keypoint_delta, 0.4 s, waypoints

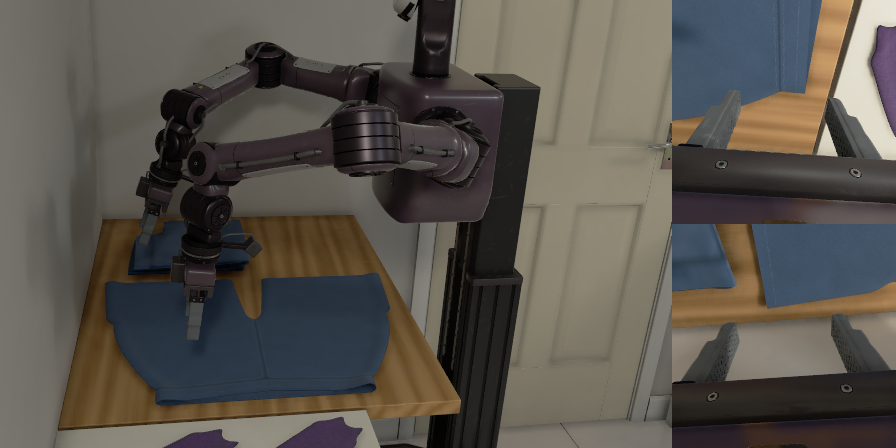R -379 669 1581, -33 94 -6, 19 0 -98, 80. L -211 669 1196, -12 99 -3, 19 0 -98, 73. Base. Camera 813, 2 37 93, 100 -6 0

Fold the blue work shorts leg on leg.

R460550490505500474495500526 L464549488508502523516502485 B500500500
